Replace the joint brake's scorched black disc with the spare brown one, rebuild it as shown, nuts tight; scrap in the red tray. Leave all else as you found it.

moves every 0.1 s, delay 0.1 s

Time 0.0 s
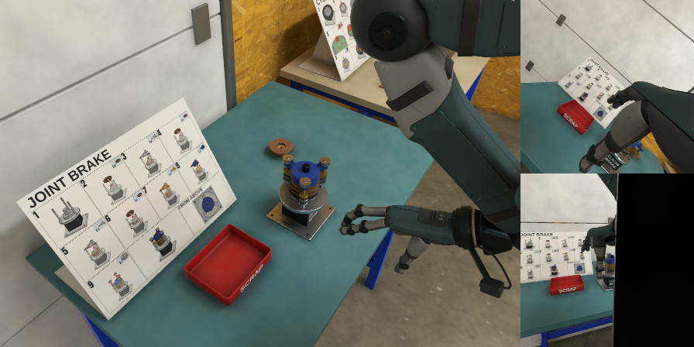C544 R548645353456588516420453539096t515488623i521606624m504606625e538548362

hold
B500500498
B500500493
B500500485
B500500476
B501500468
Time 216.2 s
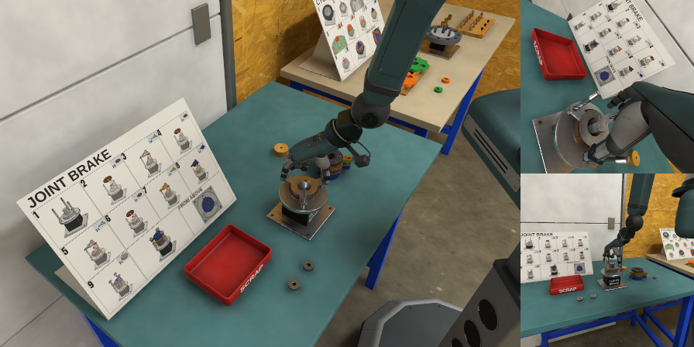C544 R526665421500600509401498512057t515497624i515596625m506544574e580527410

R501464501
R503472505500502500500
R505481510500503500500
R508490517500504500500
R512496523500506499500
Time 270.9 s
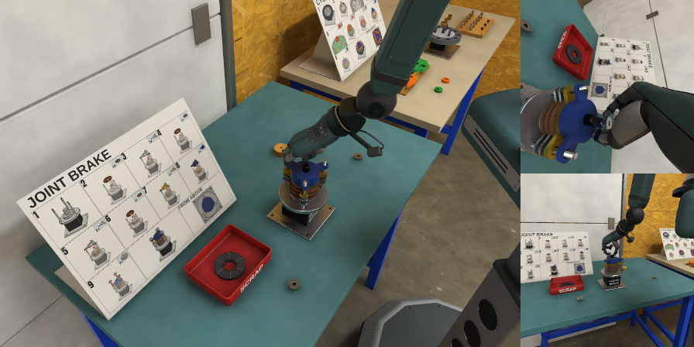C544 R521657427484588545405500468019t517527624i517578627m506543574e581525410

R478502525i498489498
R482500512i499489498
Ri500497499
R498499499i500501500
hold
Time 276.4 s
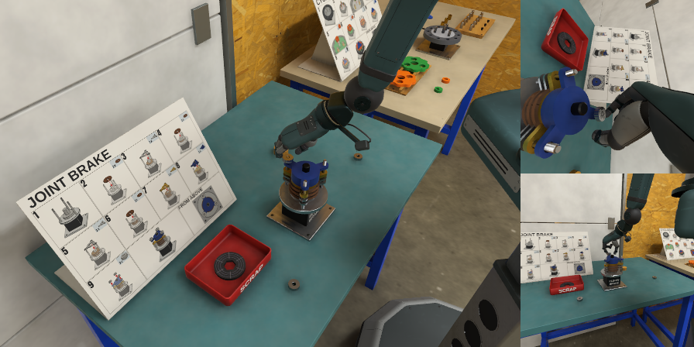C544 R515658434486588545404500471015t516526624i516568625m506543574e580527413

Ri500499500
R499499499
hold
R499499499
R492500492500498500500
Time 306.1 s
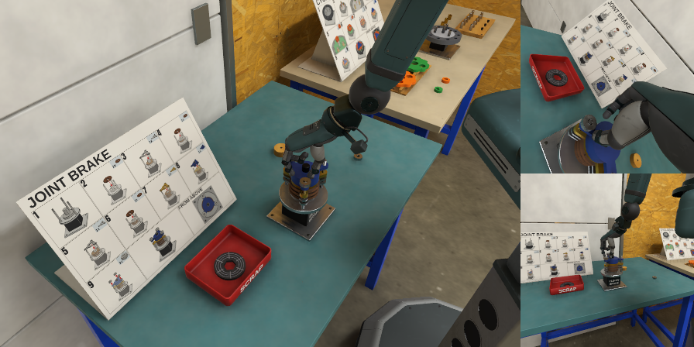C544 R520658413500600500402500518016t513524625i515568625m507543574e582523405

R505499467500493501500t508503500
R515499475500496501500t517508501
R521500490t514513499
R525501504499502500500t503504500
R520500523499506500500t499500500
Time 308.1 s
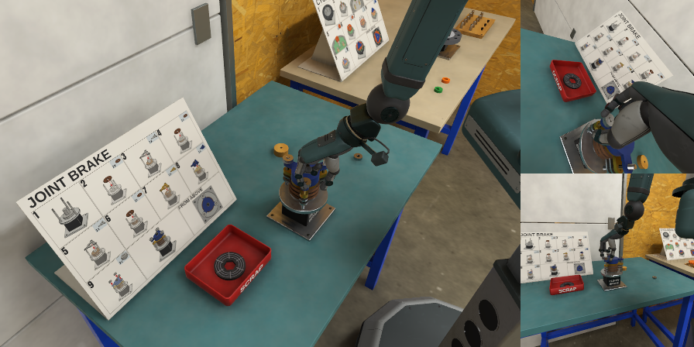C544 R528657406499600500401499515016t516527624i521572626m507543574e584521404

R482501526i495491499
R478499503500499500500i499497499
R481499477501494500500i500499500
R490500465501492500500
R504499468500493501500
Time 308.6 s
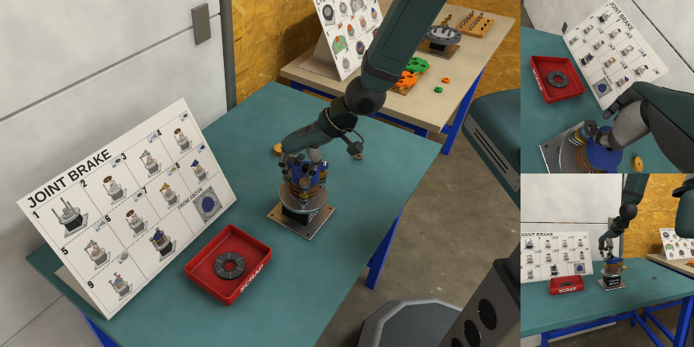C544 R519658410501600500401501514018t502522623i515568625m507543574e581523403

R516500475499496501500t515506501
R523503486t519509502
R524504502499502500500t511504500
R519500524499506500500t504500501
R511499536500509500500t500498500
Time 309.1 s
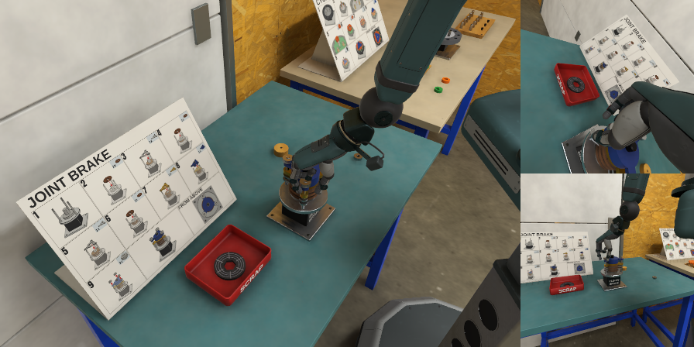C544 R528658403500600500401500511013t517528624i515568626m507543574e583521402

R497499534500508500500i499499499
R488500534500506500500i495496499
R491501516499502499500i498490498
R494499491500498500500i499497499
R496499480501496500500
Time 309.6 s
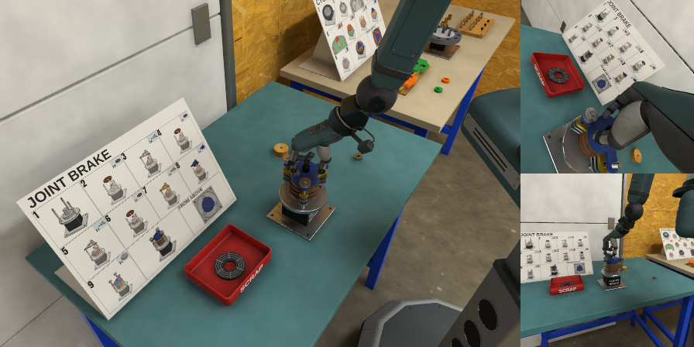C544 R525658414500600499402501519014t515526624i516567625m507543574e583522406

R498500487501496500500i499501500
R499500495500498500500
hold
hold
hold
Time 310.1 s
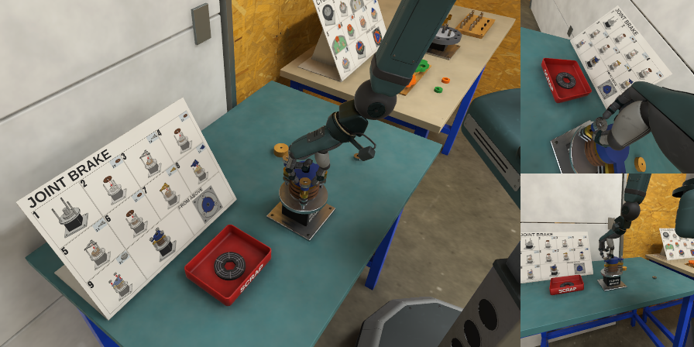C544 R524658408500600500401500514015t515526624i515568625m507543574e583522404

R501491501t500494500i500506500
R501483501
R504481504500501500500
R507485509499503500500
R511491517499506501500
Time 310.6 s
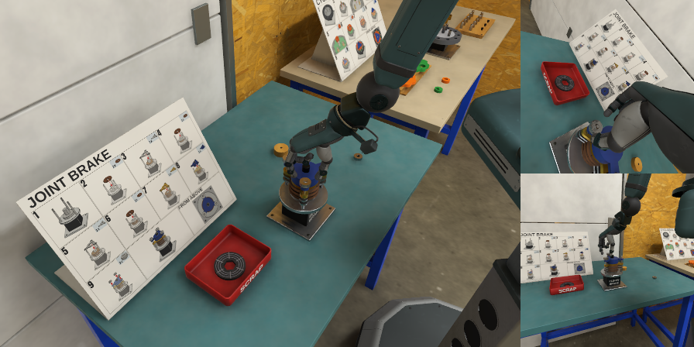C544 R525652409500600500401500515023t515520624i515574625m507543574e587517404

R516496523498508501500
R522499531498511501500
R527499538498514501500
R531500544498516501500
R533500546497517501500
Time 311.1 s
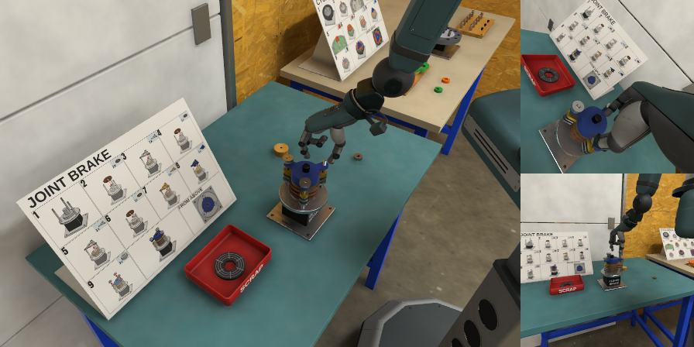C544 R535650423498600497406499534024t515520624i515574625m507543574e592514412

R533501547497518501500
R533502547498518501500
R532510546498518502500
R531519544499517502500
R529528541499516501500
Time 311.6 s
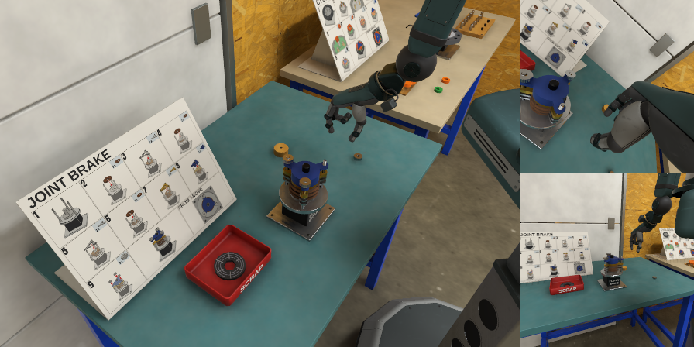C544 R551652445493599493421499562024t515520624i515574625m507543574e597516426

R527534539499515501500
R527537537499514502500
R526538536499514502500
R526537535499514502500
R524535532499513501500
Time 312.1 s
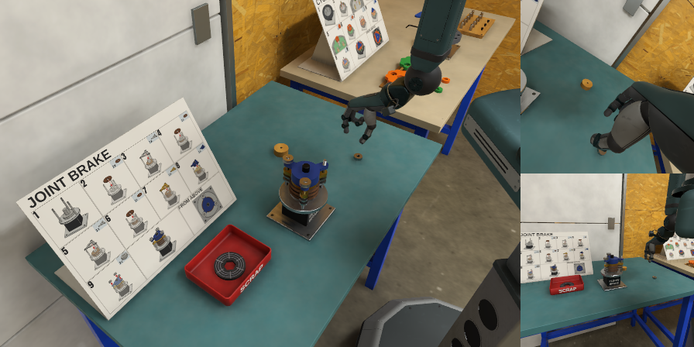C544 R564670464488599492440499580024t515520624i515574625m507543574e595533445

R520533527500510501500
R515529520500507501500
R510525512500504501500
R505520505
R502512502
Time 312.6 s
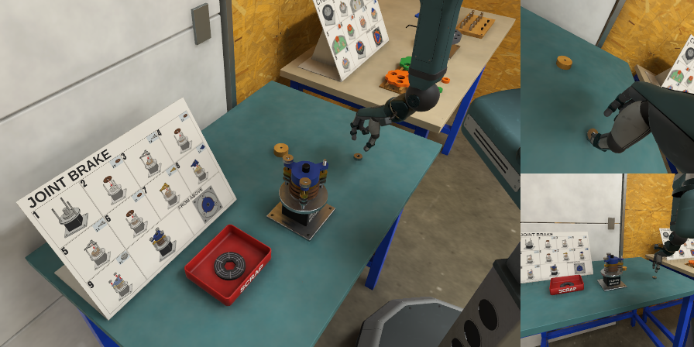C544 R571685474485599493452499588024t515520624i515574625m507543574e595547455

R501504501500500500500
hold
hold
R501510500
R501520500
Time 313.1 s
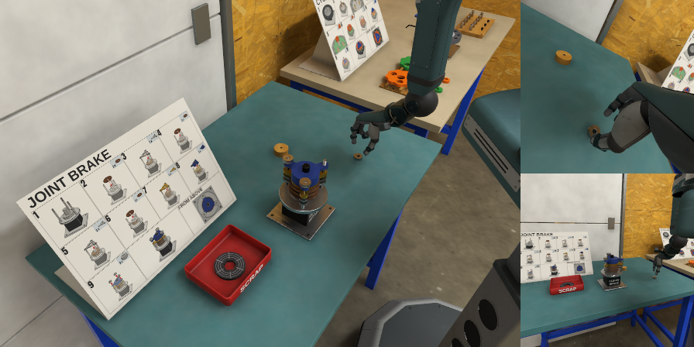C544 R572689474486599493452499588024t515520624i515574625m507543574e595549456

R501522500
R501517500
R501510500
hold
R500500500
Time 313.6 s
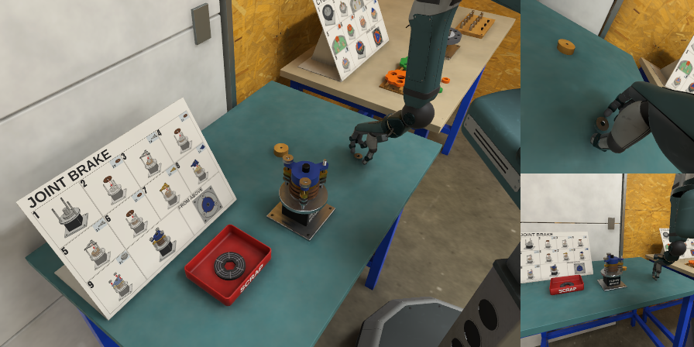C544 R572696474486599493452499588024t515520624i515574625m507543574e594557458

hold
Rt500505500i500496500
hold
Ri500496500
Rt500504500i500496500
Ri500496500
Rt500503500i500496500
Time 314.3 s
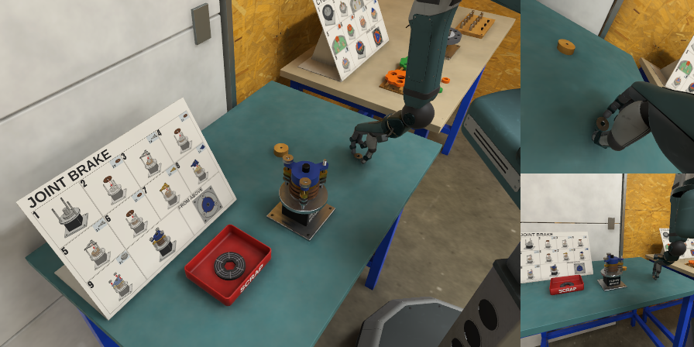C544 R572696474486599493452499588015t515526624i515568625m507543574e594557457

Rt500503500i500496500
Rt500504500i500496500
Rt500499500i500499500
Rt500505499i501495499m500500499
Rt501511497i502489497m500500497
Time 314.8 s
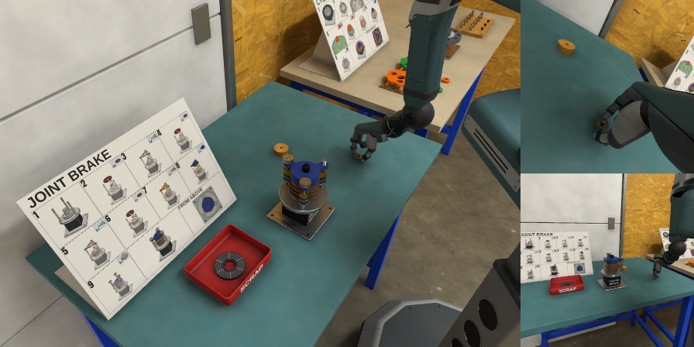C544 R572696474486599493452499588012t515528624i515565625m507543574e594557457

Rt501515495i502485495
Rt501514496m500500497
Rt501515496i502485496m500500497
Ri502486496m500500497
Rm500500497
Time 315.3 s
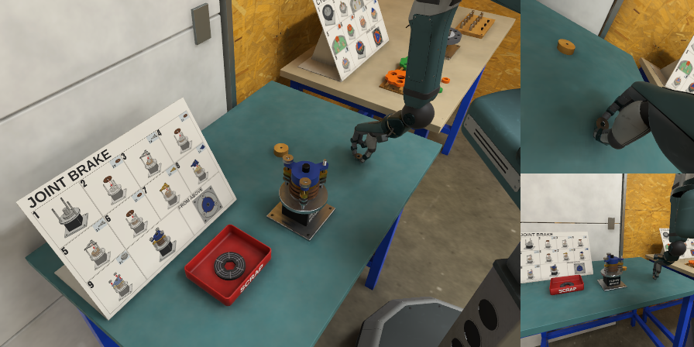C544 R572696474486599493452499588009t515529624i515564625m507543569e594557457

Rm500500497
R500499500
R500492500t502515496m500500497
R500484500
R500474499
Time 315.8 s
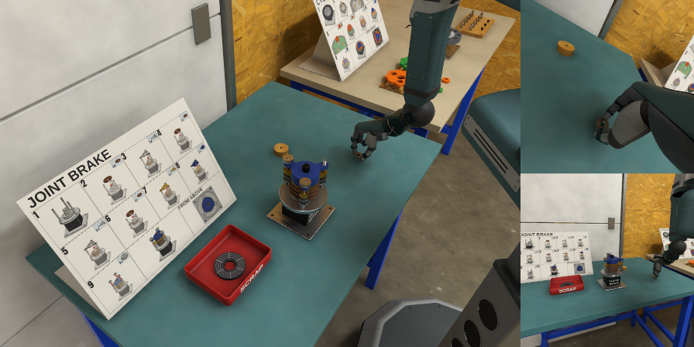C544 R572693474486599493452499588009t515530624i515564625m507544565e594554457

R498466497500499500500m500501498
R493460490500497500500
R487458482500494500500
R481459474500492500500
R478461469500490500500
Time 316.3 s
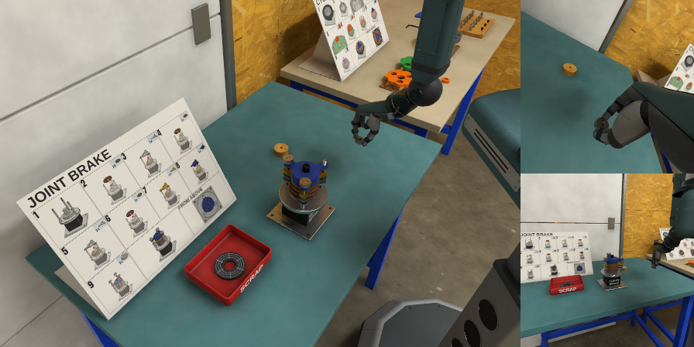C544 R567673467486599493446498584010t515530624i515564625m507545563e596534447

R476462467500489500500
R476463467500489500500
R475463466499489500500
R474465465499489500500
R472471462499488500500
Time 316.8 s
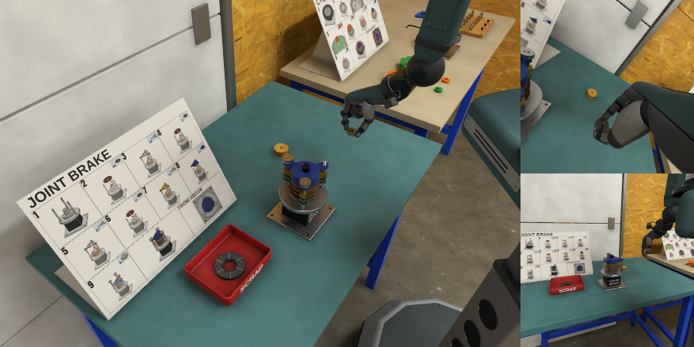C544 R555654451488599490431498572010t515530624i515564625m507545563e598517429

R470479459499487500500
R470489458499487500500
R471496459499488500500
R475500465499490501500
R481502472500492501500
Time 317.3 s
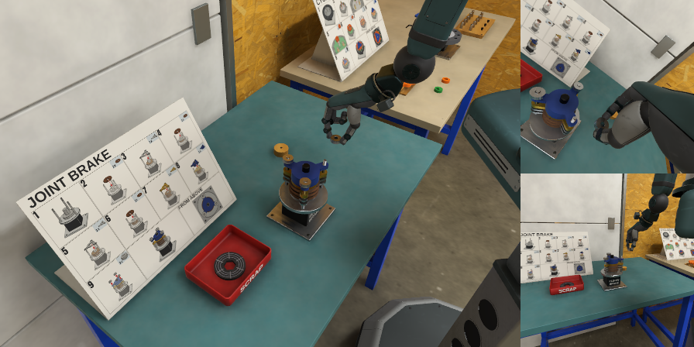C544 R542648432491599488417499556010t515530624i515564625m507545563e595513416

R487507480500495501500
R491511487499497500500
R495511493499498500500
R498508497500499500500
hold
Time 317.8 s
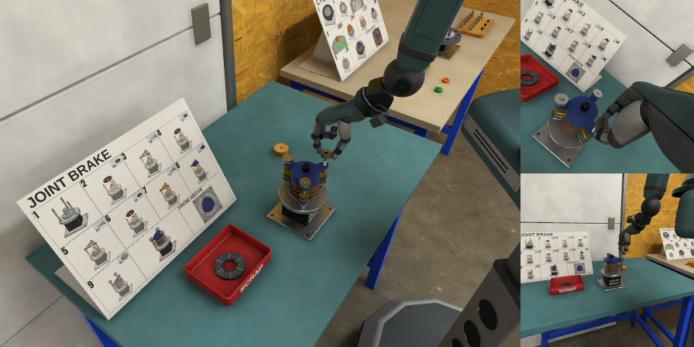C544 R538653426491599487414499551010t515530624i515564625m507545563e590516414

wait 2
R500500499
hold
R500501499
R500502500
R500503500
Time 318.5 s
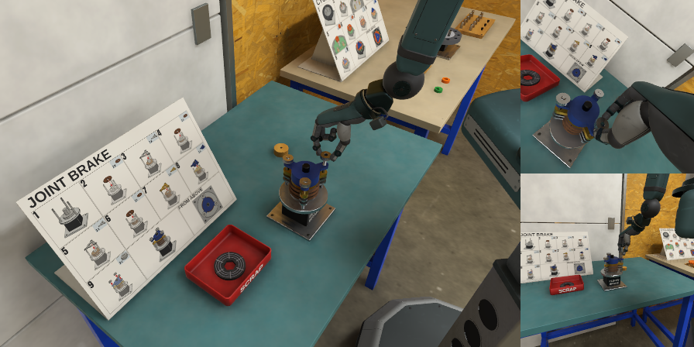C544 R537654426491599487414499551010t515530624i515564625m507545563e590517414

R500504500
R500504500
R500505500
R500505500
R501505500
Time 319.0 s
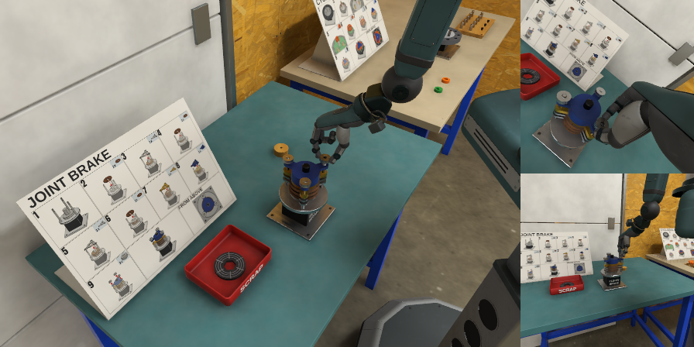C544 R537656426491599487414499551010t515530624i515564625m507545563e588519414

R501503500
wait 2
Rt501507498i501492498
Rt500499500i500499500
Rt500498500i500502500
Rt500496500i500504500
hold
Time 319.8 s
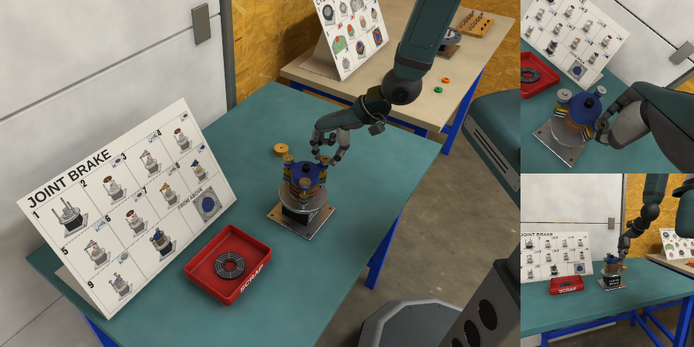C544 R537657426491599487414499551014t515527624i515567625m507545563e587520415

Rt500498500
Rm500499505
Rm500499506
Rm500500506
Rm499500506
